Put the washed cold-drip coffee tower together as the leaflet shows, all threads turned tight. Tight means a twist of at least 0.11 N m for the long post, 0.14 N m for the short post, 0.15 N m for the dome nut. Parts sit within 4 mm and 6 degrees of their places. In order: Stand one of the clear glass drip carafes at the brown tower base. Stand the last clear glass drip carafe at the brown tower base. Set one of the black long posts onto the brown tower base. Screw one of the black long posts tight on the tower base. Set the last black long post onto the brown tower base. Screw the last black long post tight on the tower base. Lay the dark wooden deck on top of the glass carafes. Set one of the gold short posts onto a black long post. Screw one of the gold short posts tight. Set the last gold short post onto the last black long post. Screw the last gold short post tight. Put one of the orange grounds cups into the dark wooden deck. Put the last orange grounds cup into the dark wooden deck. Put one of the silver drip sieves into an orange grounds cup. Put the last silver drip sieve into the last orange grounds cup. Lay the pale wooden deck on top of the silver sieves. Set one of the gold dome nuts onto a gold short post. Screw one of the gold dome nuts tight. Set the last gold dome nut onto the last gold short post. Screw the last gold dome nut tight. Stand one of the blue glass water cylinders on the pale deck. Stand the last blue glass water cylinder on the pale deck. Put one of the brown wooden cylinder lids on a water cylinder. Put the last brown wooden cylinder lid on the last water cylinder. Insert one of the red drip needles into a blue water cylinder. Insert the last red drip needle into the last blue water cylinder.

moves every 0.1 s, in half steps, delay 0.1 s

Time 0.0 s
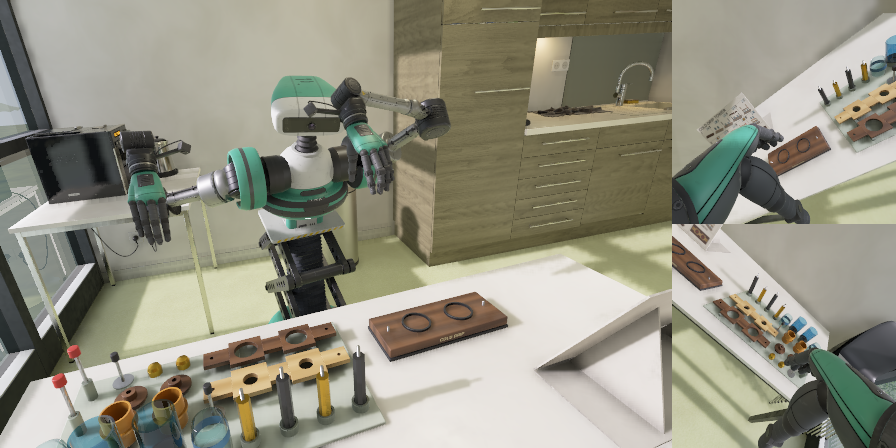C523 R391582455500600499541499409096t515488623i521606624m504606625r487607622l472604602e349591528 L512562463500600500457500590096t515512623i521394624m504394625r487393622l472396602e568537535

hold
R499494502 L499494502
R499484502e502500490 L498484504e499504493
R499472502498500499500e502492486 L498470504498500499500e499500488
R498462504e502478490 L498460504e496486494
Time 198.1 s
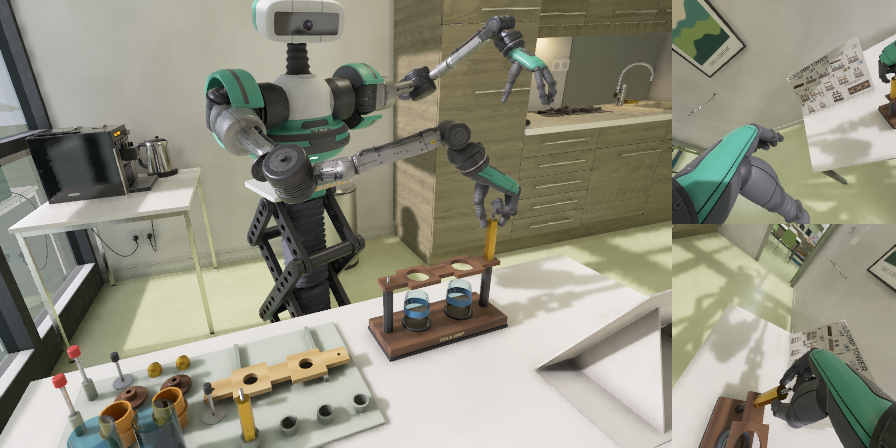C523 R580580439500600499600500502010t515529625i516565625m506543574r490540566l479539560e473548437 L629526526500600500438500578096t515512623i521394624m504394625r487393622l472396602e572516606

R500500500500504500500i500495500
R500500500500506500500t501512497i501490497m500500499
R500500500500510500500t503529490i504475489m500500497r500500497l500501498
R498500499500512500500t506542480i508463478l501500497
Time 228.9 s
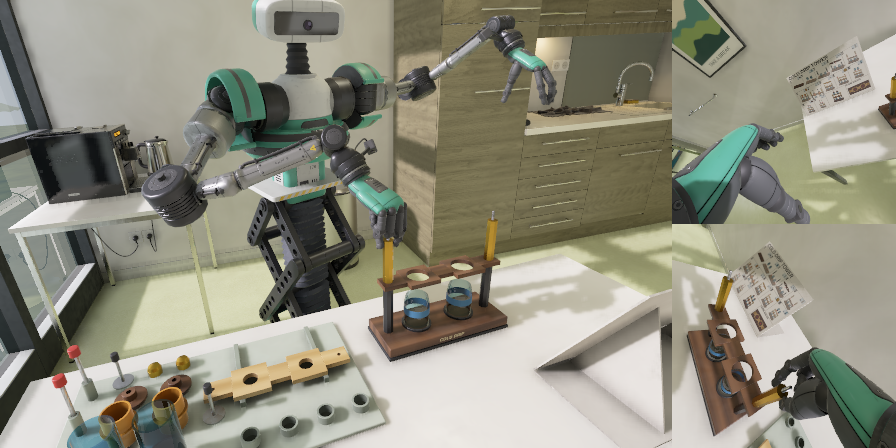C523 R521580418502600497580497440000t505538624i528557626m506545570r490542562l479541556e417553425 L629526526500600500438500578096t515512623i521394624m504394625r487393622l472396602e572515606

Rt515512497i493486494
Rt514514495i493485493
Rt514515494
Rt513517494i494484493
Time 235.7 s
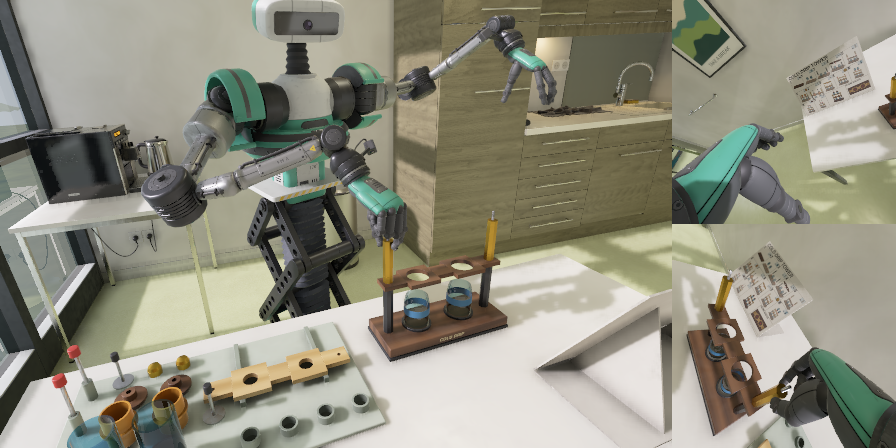C523 R521580418502600497580497440009t517531625i516564626m506545570r490542562l479541556e417553425 L629526525500600500438500578096t515512623i521394624m504394625r487393622l472396602e572515606

Rt495498500i505502500
Rt489501500i511499500
Rt485505500i513495500
Rt488507500i510493500
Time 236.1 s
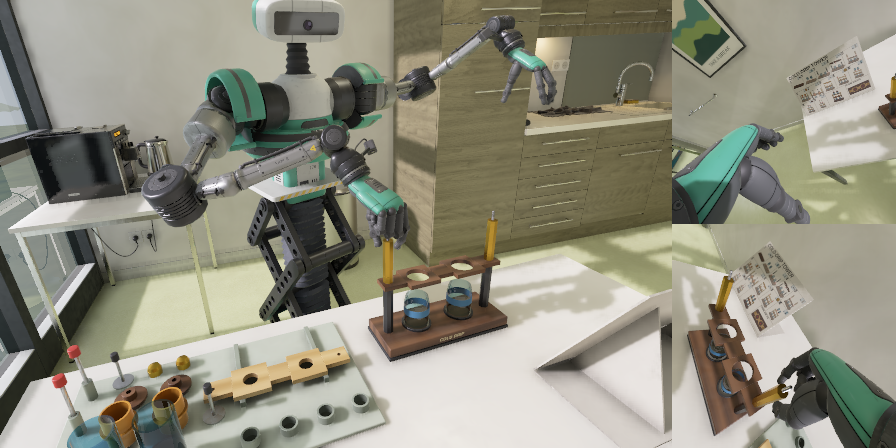C523 R521580419502600497580497440012t510529625i523566626m506545570r490542562l479541556e417553425 L629526526500600500438500578096t515512623i521394624m504394625r487393622l472396602e572515606

Rt498510499i503491499
Rt508514498i495487497
Rt513516496i492483494
Rt515510498i493487495
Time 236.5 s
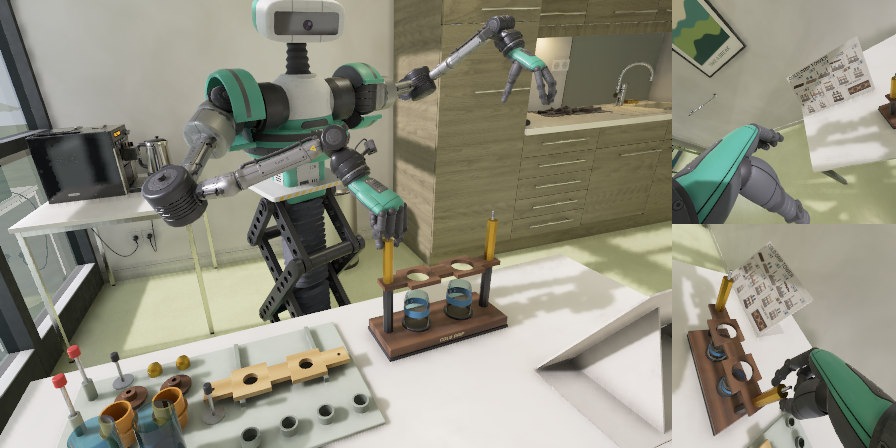C523 R521580418502600497580497440000t504538624i528558626m506545570r490542562l479541556e417553425 L629526526500600500438500578096t515512623i521394624m504394625r487393622l472396602e572515606

hold
Rt514511497i493487494
Rt513513496
Rt513515494i493485493
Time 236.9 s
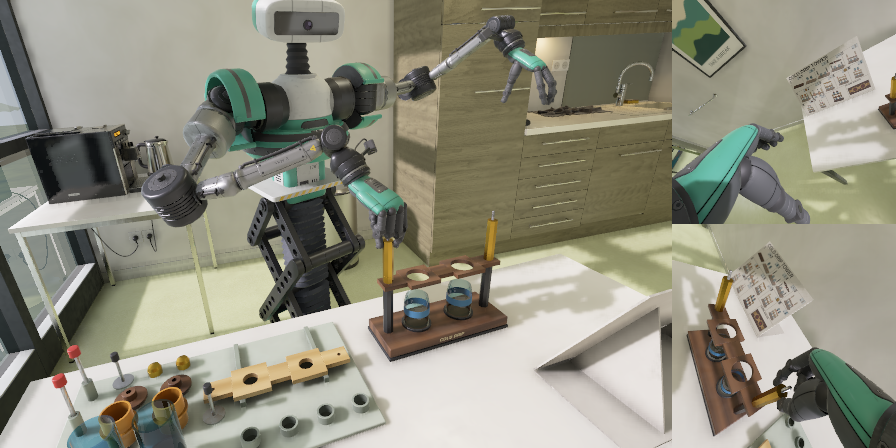C523 R521580418502600497580497440003t508535625i526560626m506545570r490542562l479541556e417553425 L629526526500600500438500578096t515512623i521394624m504394625r487393622l472396602e572515606

Rt513516494
Rt512517493i496483493
Rt510519493i498482493
hold
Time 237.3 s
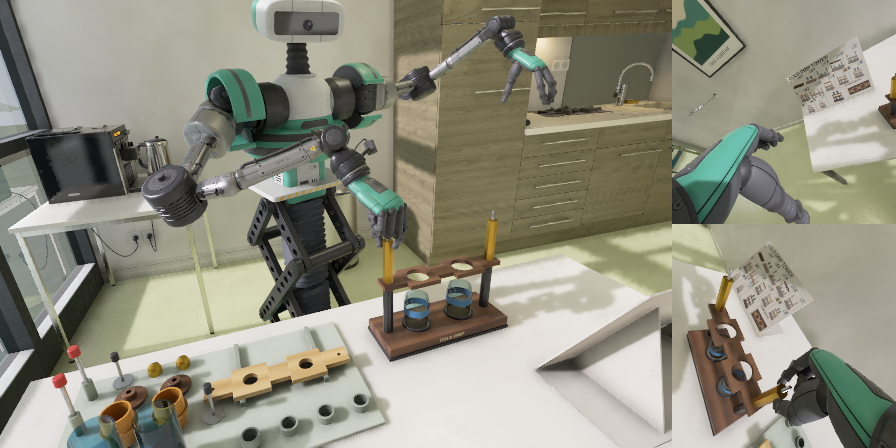C523 R521580418502600497580497440007t514532625i519563626m506545570r490542562l479541556e417553425 L629526525500600500438500578096t515512623i521394624m504394625r487393622l472396602e572515606

Rt502500500i497500500
Rt501497500i499503500
Rt500495500i499504500
Rt497497499i503503499
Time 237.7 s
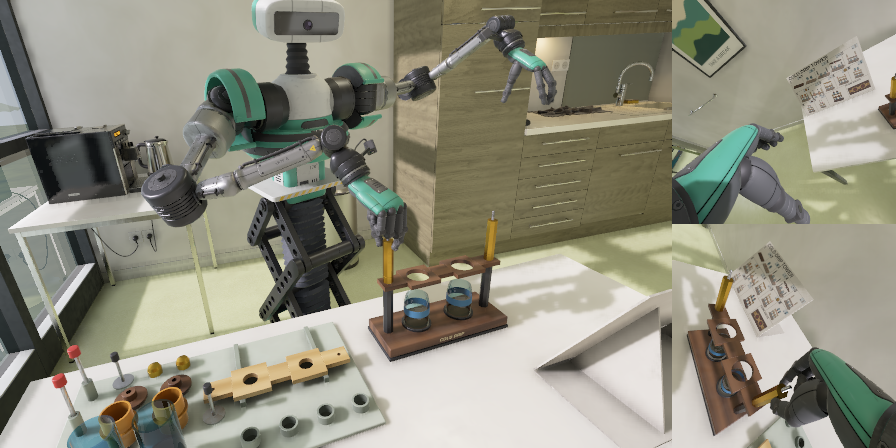C523 R521580418502600497580497440010t517530625i515565626m506545570r490542562l479541556e417553425 L629526526500600500438500578096t515512623i521394624m504394625r487393622l472396602e572515606

Rt491500500i509500500
Rt486504500i513497500
Rt487507500i513494500
Rt494508499i506492499
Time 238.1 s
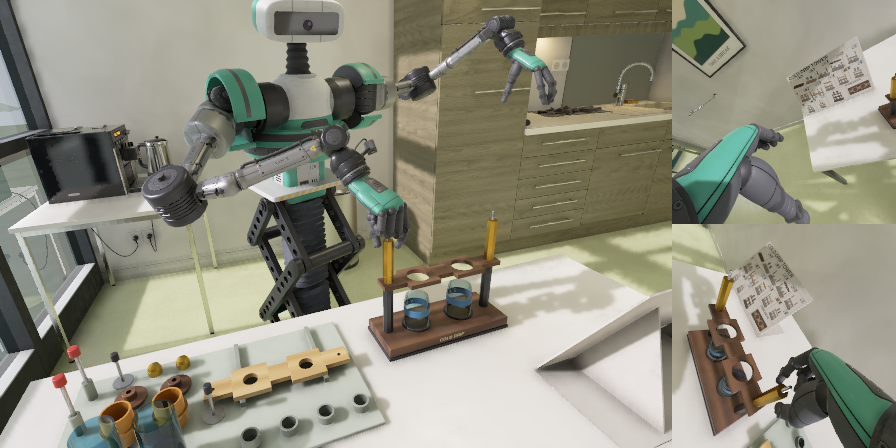C523 R521580419502600497580497440010t506530625i526565626m506545570r490542562l479541556e417553425 L629526526500600500438500578096t515512623i521394624m504394625r487393622l472396602e572515606

Rt504512499i498488498
Rt511516497i492484495
Rt513516496i492483494
Rt515510498i494487495
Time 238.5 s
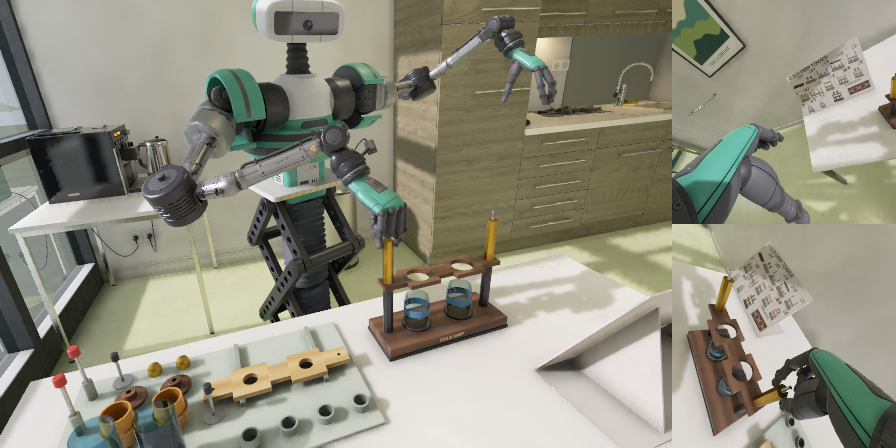C523 R521580419502600497580497440000t504538624i528558625m506545570r490542562l479541556e417553425 L629526526500600500438500578096t515512623i521394624m504394625r487393622l472396602e572515606

Rt515510498i494487495
Rt515511497i493486494
Rt514514495i493485493
Rt513516494i493484493
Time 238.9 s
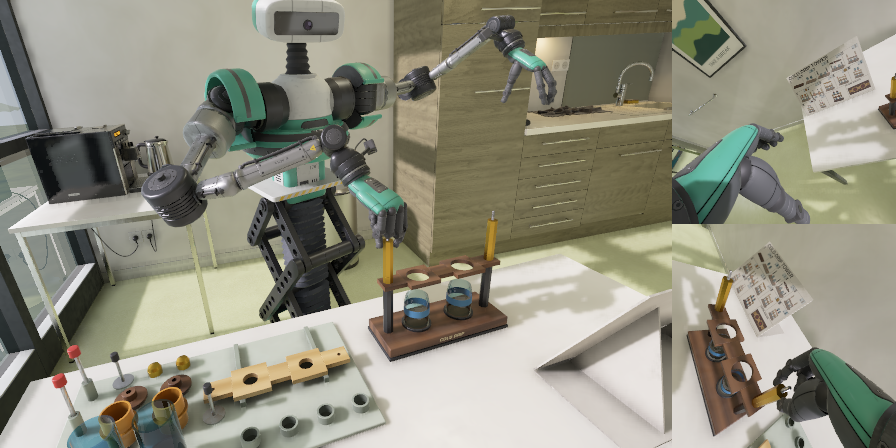C523 R521580418502600497580497440003t508534625i526560626m506545570r490542562l479541556e417553425 L629526526500600500438500578096t515512623i521394624m504394625r487393622l472396602e572515606

Rt512517493
Rt512518493i496482493
hold
Rt508520493
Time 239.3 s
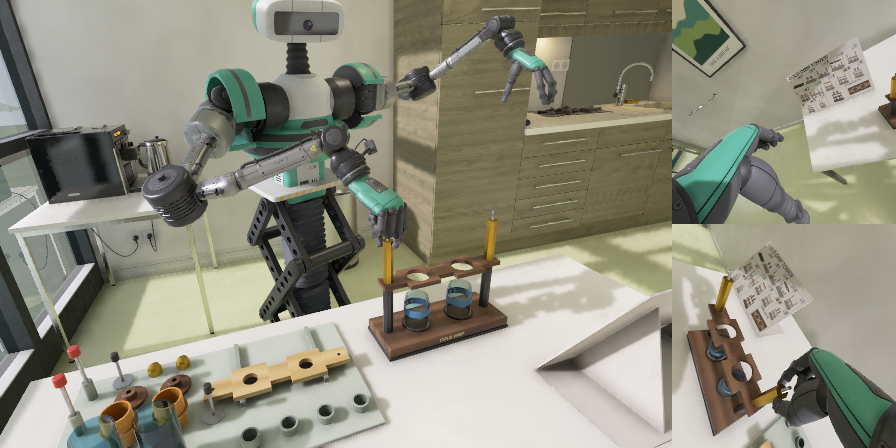C523 R521580418502600497580497440007t515532625i518562626m506545570r490542562l479541556e417553425 L629526526500600500438500578096t515512623i521394624m504394625r487393622l472396602e572515606

Rt502498500i498502500
Rt501496500i498505500
Rt499496500i500504500
Rt493498500i506502500
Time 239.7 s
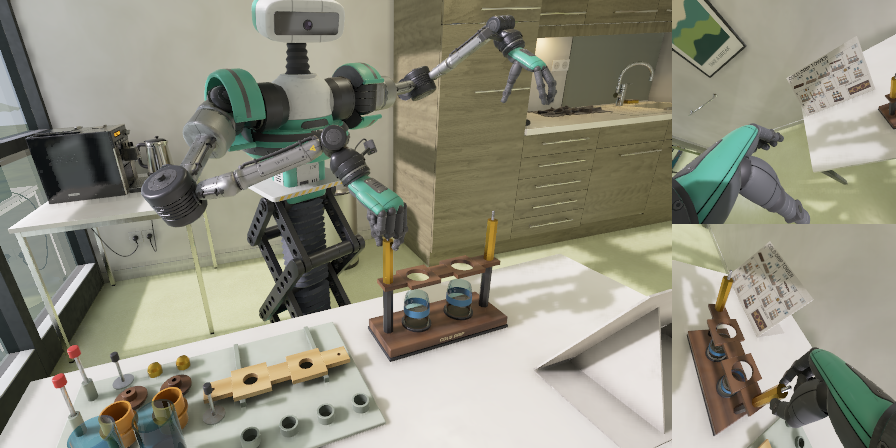C523 R521580418502600497580497440011t518529625i515566626m506545570r490542562l479541556e417553425 L629526526500600500438500578096t515512623i521394624m504394625r487393622l472396602e572515606

Rt487502500i511498500
Rt485506500i513494500
Rt490508499i509493499
Rt500511499i502490498
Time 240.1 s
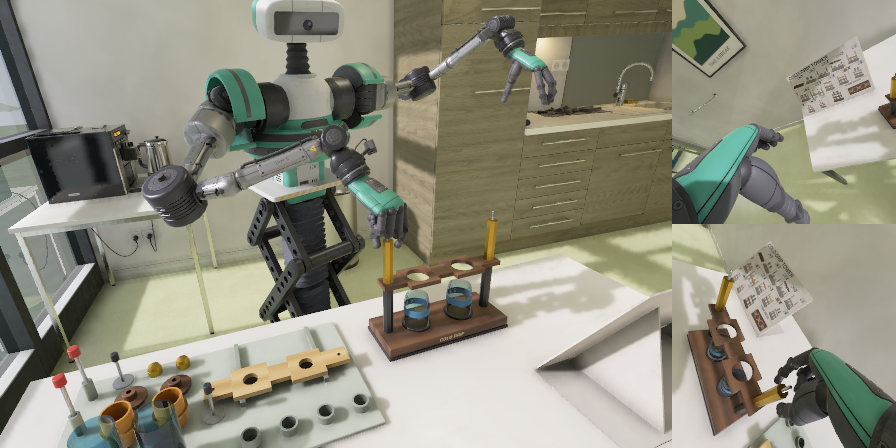C523 R521580419502600497580497440008t503531625i528563626m506545570r490542562l479541556e417553425 L629526526500600500438500578096t515512623i521394624m504394625r487393622l472396602e572515606

Rt509514498i494486496
Rt513516497i491483495
Rt515510498i493487496
hold
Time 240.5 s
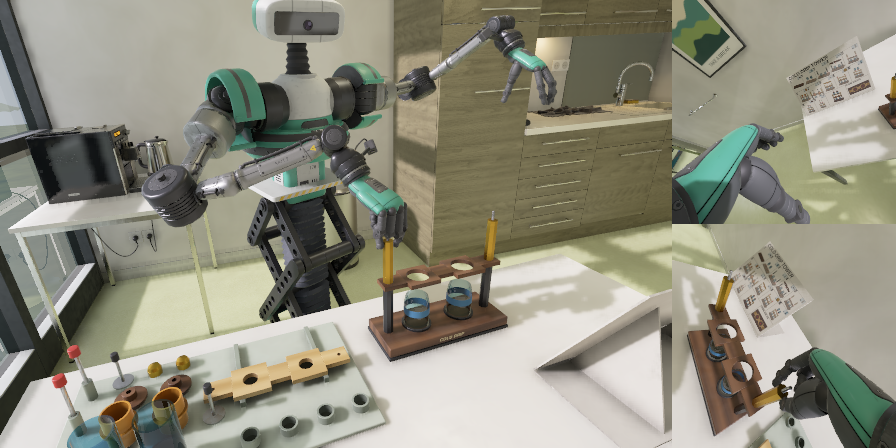C523 R521580419502600497580497440000t504537624i527558626m506545570r490542562l479541556e417553425 L629526526500600500438500578096t515512623i521394624m504394625r487393622l472396602e572515606

Rt515512496i495487494
Rt514514495i494486493
Rt514515494i494485493
Rt513517494i495484493
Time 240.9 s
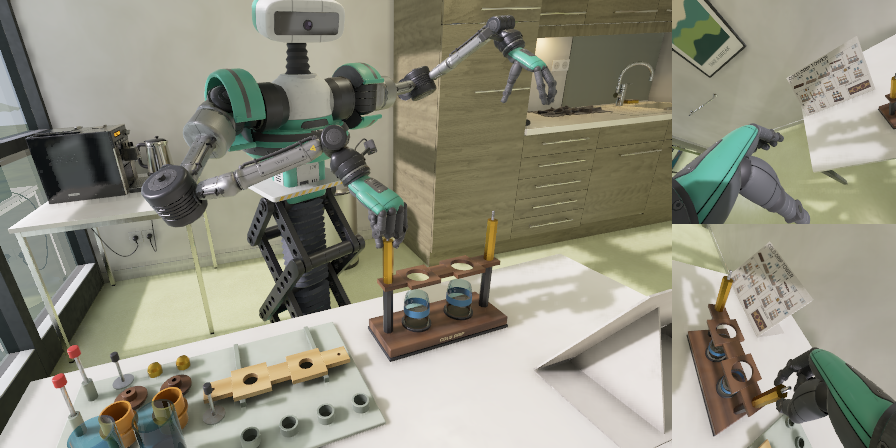C523 R521580418502600497580497440004t509534625i524561626m506545570r490542562l479541556e417553425 L629526525500600500438500578096t515512623i521394624m504394625r487393622l472396602e572515606

Rt512518493i496482493
Ri497482493
Ri498481493
Rt503499500i497501500
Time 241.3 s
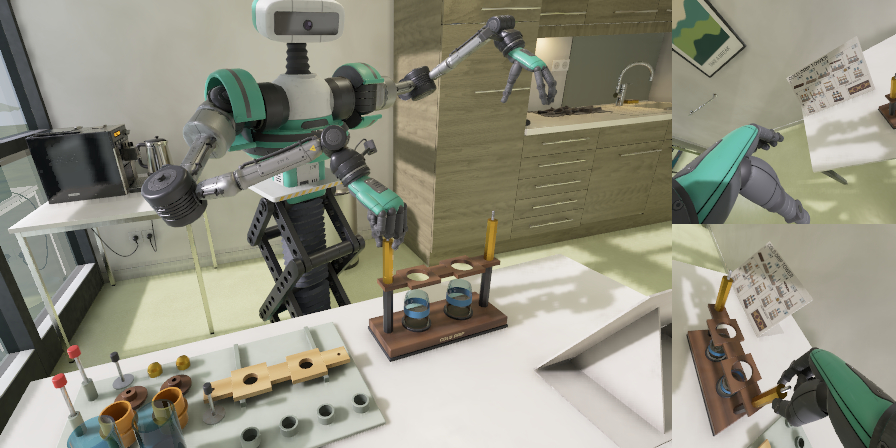C523 R521580418502600497580497440007t515532625i518562626m506545570r490542562l479541556e417553425 L629526525500600500438500578096t515512623i521394624m504394625r487393622l472396602e572515606

Rt501496500i498504500
Ri500505500
Rt496497499i504503499
Rt490500500i510500500
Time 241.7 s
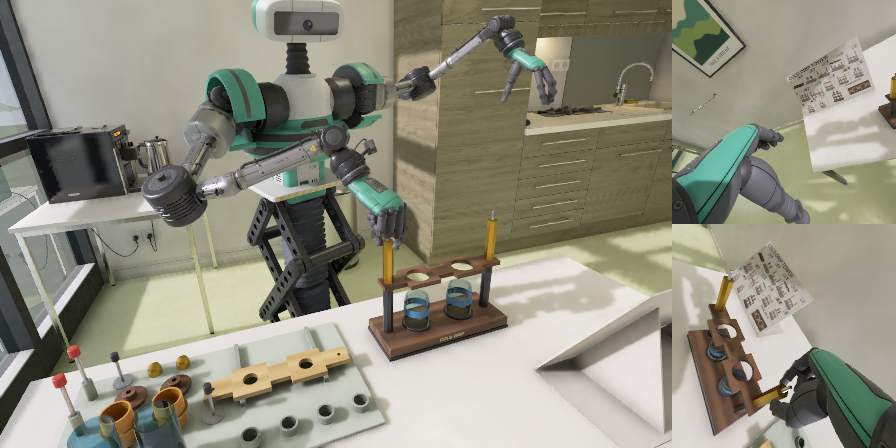C523 R521580419502600497580497440013t517528625i516567626m506545570r490542562l479541556e417553425 L629526526500600500438500578096t515512623i521394624m504394625r487393622l472396602e572515606

Rt486505500i513495500
Rt487507500i512493500
Rt495509499i504491499
Rt505513498i496487497
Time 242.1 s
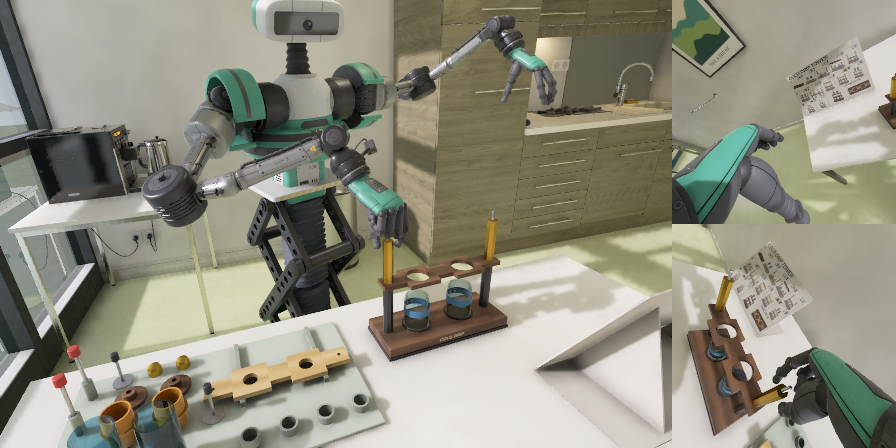C523 R521580419502600497580497440006t502533625i530562626m506545570r490542562l479541556e417553425 L629526526500600500438500578096t515512623i521394624m504394625r487393622l472396602e572515606

Rt513516497i492483495
Rt515511499i493487496
Ri493487495
Rt514511497
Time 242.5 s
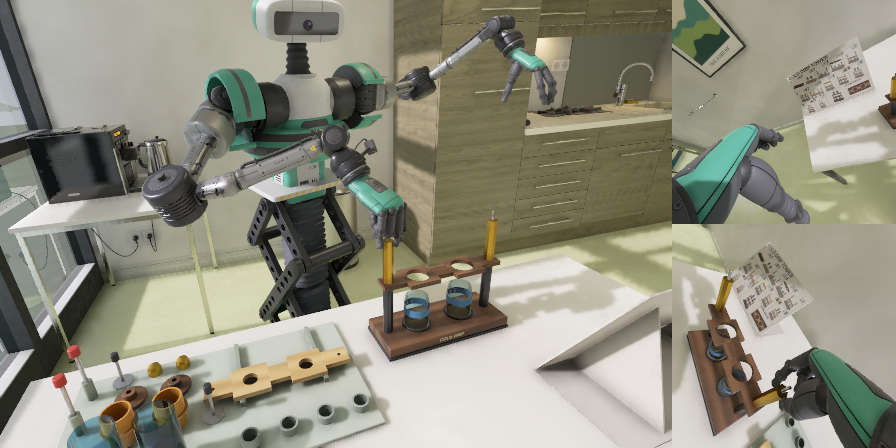C523 R521580418502600497580497440000t505537625i528558626m506545570r490542562l479541556e417553425 L629526526500600500438500578096t515512623i521394624m504394625r487393622l472396602e572515606

Rt514513496i494486494
Rt514514494i494485493
Rt514516494i494484493
Ri494483493
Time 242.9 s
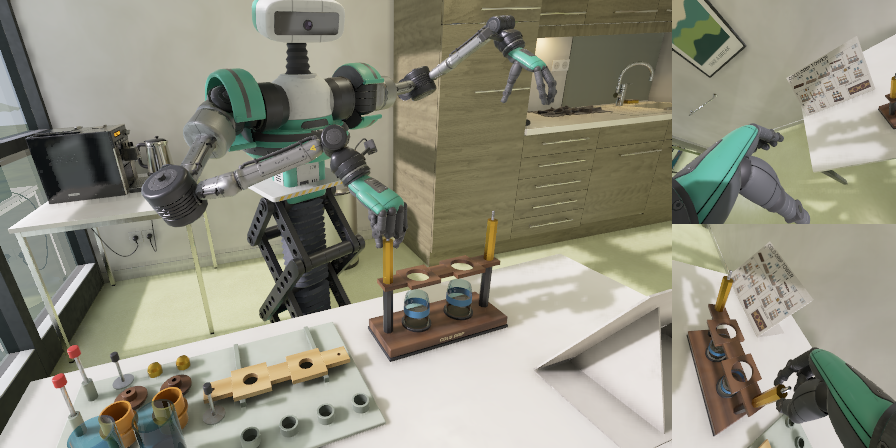C523 R521580418502600497580497440004t509534625i524561626m506545570r490542562l479541556e417553425 L629526526500600500438500578096t515512623i521394624m504394625r487393622l472396602e572515606

Rt512518493
Rt510519493
Rt503500499i497500499
Rt502498499i498503499
